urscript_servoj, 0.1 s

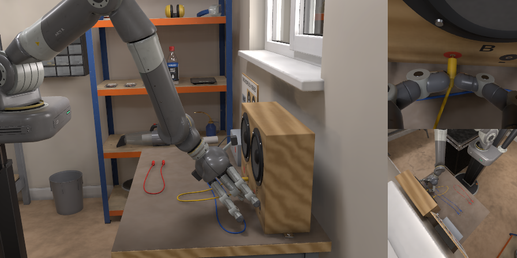R joints 30 54 19 115 8 -32 76, 695 -107 53, 68 -2 -74, -3 -100 0, 5, tips 0 -16 158, 30 126 155, 0 12 160, -30 125 157. Torso joints 834. Camera 500 -1142 537, 5 96 -26, 100 -6 -3
servoj([0.5151, 0.9379, 0.3250, 2.0044, 0.1470, -0.5578, 1.3287])
rq_move(247)
set_thumb([0.000, -0.016, 0.158])
set_index([0.030, 0.126, 0.155])
set_middle([0.000, 0.012, 0.160])
set_ring([-0.030, 0.125, 0.157])
set_torso([0.834])

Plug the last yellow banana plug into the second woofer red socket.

servoj([0.5142, 0.9388, 0.3250, 2.0018, 0.1463, -0.5567, 1.3280])
rq_move(239)
set_thumb([0.000, -0.019, 0.158])
set_middle([0.000, 0.015, 0.160])
